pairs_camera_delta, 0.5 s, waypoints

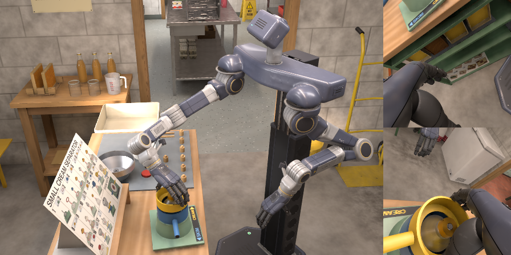R -73 259 1440, 6 89 46, 85 19 -49, 96, tips 16 -17 120, 21 112 120, 4 111 123, -12 108 121, -29 104 102. L 324 353 1490, 25 81 53, 96 -29 0, 96, tips 15 12 123, 21 -106 124, 4 -106 125, -13 -107 121, -28 -104 102. Base. Camera 1093, -2 -87 -49

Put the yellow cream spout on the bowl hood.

R: position x=+0 y=+7 z=+4 rotation rx=-0.1 ry=+0.3 rz=+0.0 thumb thumb_x=-3 thumb_y=+7 thumb_z=+1 index index_x=-1 index_y=-8 index_z=+3 middle middle_x=+1 middle_y=-5 middle_z=+1 ring ring_x=+1 ring_y=-5 ring_z=+2 little little_x=+0 little_y=+0 little_z=+0 | L: position x=+0 y=+0 z=+0 rotation rx=-0.1 ry=+0.0 rz=+0.0 ring ring_x=+0 ring_y=+0 ring_z=+0 | base forward=+0 left=+0 turn_left=+0.1
